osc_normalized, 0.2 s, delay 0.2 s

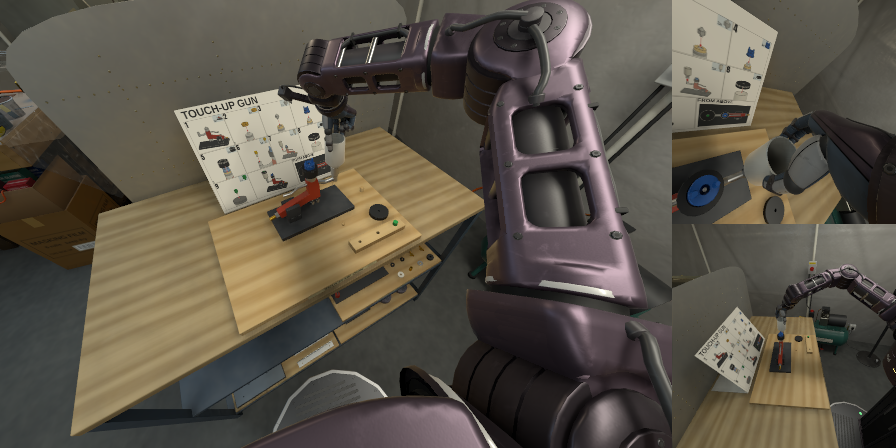R 616 -182 1082, -1 1 -100, 78 -62 -1, 46, tips 12 9 104, 20 67 105, 5 68 105, -8 34 50, -18 33 45. Base. Camera 125 -26 1380, 61 -20 -77, -31 -95 0

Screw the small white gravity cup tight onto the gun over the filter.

[0.008, 0.005, 0.006, 0.003, -0.004, -0.110, 0.23, 0.000, 0.000, 0.000, 0.000, 0.000, 0.000, 0.000, 0.000, 0.000, -0.001, 0.006, -0.004, 0.000, 0.000, 0.000, 0.000, 0.000, 0.000]
